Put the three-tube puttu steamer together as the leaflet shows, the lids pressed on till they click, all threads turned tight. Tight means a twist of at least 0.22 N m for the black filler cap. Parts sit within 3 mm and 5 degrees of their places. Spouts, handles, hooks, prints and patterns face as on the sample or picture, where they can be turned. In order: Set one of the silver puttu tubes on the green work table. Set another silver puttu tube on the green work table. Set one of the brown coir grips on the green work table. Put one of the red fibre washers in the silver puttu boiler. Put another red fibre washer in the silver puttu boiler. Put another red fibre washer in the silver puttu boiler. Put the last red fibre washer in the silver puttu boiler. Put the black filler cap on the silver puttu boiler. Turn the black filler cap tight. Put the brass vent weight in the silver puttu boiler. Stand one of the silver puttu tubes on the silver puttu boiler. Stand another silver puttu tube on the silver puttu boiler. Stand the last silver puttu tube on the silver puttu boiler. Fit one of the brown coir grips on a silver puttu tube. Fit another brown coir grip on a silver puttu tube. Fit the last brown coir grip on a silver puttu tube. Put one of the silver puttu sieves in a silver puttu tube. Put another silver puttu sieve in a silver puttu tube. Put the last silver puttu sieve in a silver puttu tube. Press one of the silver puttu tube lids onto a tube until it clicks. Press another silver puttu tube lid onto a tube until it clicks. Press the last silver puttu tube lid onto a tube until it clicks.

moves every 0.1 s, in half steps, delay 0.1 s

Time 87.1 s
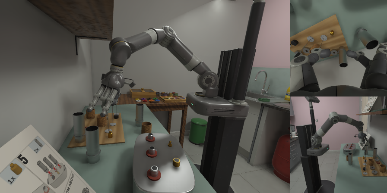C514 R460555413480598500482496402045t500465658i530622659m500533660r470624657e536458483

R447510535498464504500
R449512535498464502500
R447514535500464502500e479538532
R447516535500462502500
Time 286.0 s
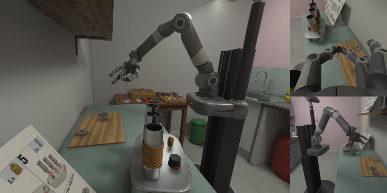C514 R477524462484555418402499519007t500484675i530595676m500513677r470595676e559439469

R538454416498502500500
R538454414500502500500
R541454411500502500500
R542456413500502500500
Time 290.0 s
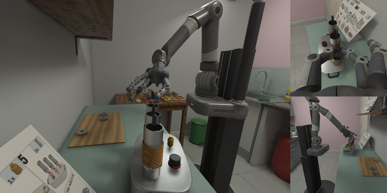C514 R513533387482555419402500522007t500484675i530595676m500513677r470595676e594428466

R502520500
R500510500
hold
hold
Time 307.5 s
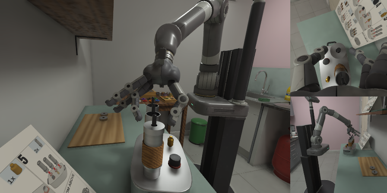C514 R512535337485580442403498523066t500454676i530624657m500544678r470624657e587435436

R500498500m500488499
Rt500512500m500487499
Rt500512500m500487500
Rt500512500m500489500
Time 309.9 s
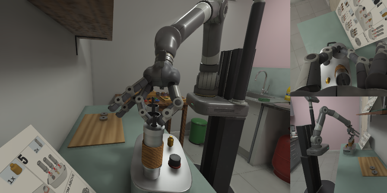C514 R512537337485579441403499523009t500483674i530616664m500515676r470616664e586435436

hold
Ri500502498
Ri500502499r500501499
R498514500t500489503i500502498m500507501r500502498
R498502502t500478503i500503497m500519501r500504497
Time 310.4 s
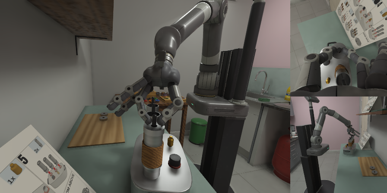C514 R512537337485579441403499523012t500483673i530620661m500518677r470620661e586435436

R498494500t500472502i500504497m500525501r500505496
R500486502t500474501m500524500
R501474510t500483500m500513500
R500468522t500493500m500505500
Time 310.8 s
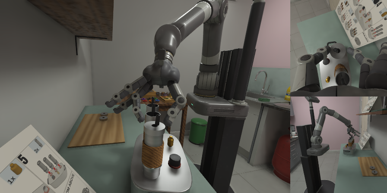C514 R511535337485580442403498523058t500459676i530624657m500540678r470624658e587435437

R500470542
R498474562
R492474581
R488474596
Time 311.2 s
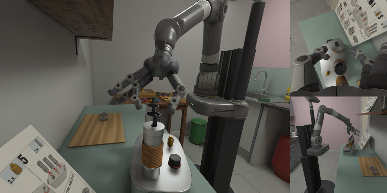C514 R511529346484580442403498523069t500453676i530625657m500545678r470623659e590432445

R482478600
R474484601r500503497
R462490600
R453498595
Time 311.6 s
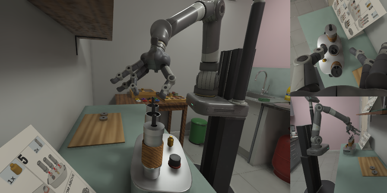C514 R507524368484580442403498523069t500453676i530625657m500545678r470623659e594428458

R443506590
R434516585
R430524579
R431530577e455514470
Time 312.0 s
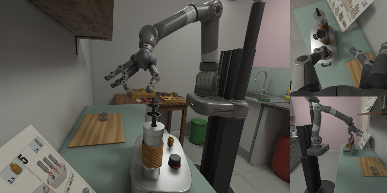C514 R495525388485580442403498523069t500453676i530625657m500545678r470623659e590428459

R433534577e451518469
R435538575
R435542577
R437544577
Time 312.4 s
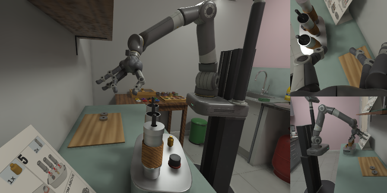C514 R480532406485580442403498522069t500453676i530625657m500545678r470622659e578433453

R440546578
R444548578
R446548578
R446548580
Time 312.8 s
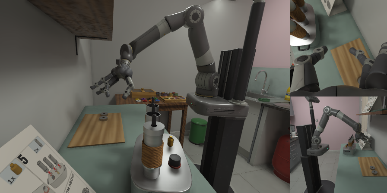C514 R467543423485580442403498522069t500453676i530625657m500545678r470622659e563439452

R446548582
R448550580e431546515
R450552579
R450552579
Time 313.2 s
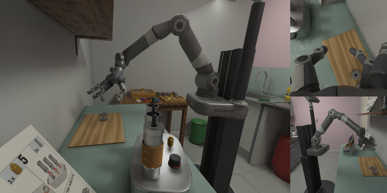C514 R454554441485580442403498522069t500453676i530625657m500545678r470622659e546449455

R452550581
R452552581
R454554581500502502500
R456554579
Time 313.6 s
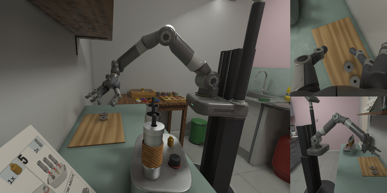C514 R443565459485580442403498522069t500453676i530625657m500545678r470622659e532462464

R459550574e456564541
R465548568
R475546553
R486538538
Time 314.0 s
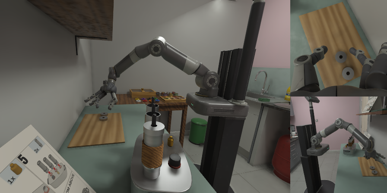C514 R434577476485580442403498523069t500453676i530625657m500545678r470622659e522476474

R494522521
hold
hold
hold
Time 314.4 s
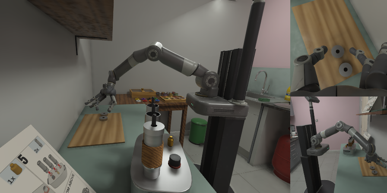C514 R432583481485580442403498523069t500453676i530625657m500545678r470622659e519482478

R500520500
R500542500
R500550500
R500546500
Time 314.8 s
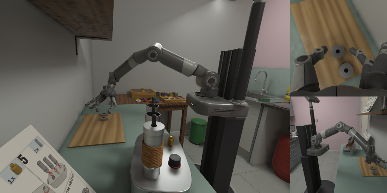C514 R432587481484580442403498523069t500453676i530625657m500545678r470622659e518484478

R500536500
R500532500
R500526500
R502520500
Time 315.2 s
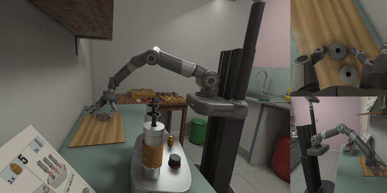C514 R432596481484580442403498523069t500453676i530625657m500545678r470622659e516489479

R500510500
R500506500
hold
hold
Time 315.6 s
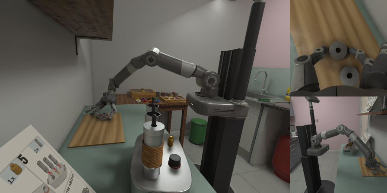C514 R432598481485580442403498523070t500452676i530625657m500545678r470622659e516491480

Rt500510500m500491500
Rt500514500
hold
hold
hold
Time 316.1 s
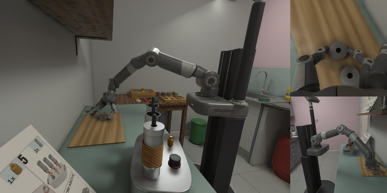C514 R432598481485580442403499523055t500459676i530625657m500538678r470622659e516491480

Rm500497499
Rm500496499
Rm500494499
Rm500493499
Rt500506499
Rm500492498
hold
R500504500
R500494500m500493499e501494490
R498482500
